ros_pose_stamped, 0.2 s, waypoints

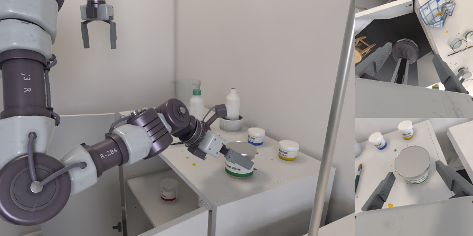R 317 -569 857, 59 -58 -57, -70 -71 0, 104. L 557 -32 1111, 0 0 -100, 0 -100 0, 104. Camera -360 -640 1176, 90 30 -31, 32 -95 0
right_pose: {position: {x: 0.3167, y: -0.5693, z: 0.8574}, orientation: {x: 0.819, y: -0.336, z: 0.430, w: 0.177}}
right_gripper: {position: 0.1040}
left_pose: {position: {x: 0.5568, y: -0.0323, z: 1.1113}, orientation: {x: -1.000, y: 0.000, z: 0.000, w: 0.001}}
left_gripper: {position: 0.1040}

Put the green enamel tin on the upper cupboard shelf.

right_pose: {position: {x: 0.3340, y: -0.5869, z: 0.8402}, orientation: {x: 0.819, y: -0.335, z: 0.431, w: 0.175}}
left_pose: {position: {x: 0.5564, y: -0.0321, z: 1.1116}, orientation: {x: -1.000, y: 0.000, z: 0.000, w: 0.000}}
